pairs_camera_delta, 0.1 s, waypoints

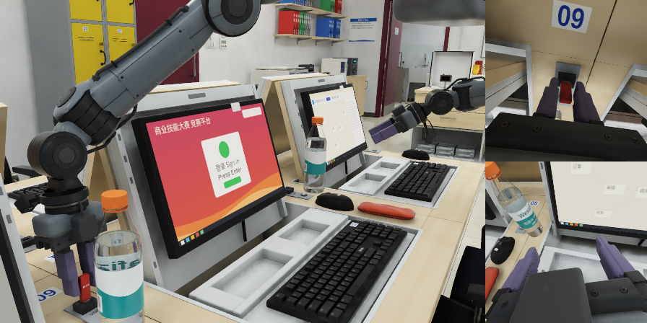R 417 -82 1356, -83 47 29, 20 -23 95, 94. L -257 193 686, 11 98 18, 55 -21 81, 27. Base. Camera 406, 1 -97 -24

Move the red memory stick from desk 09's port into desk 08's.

R: position x=+0 y=+0 z=+0 rotation rx=+0.1 ry=+0.1 rz=+0.2 | L: position x=+0 y=+0 z=+0 grip=-26 | base forward=+1 left=+0 turn_left=+0.0
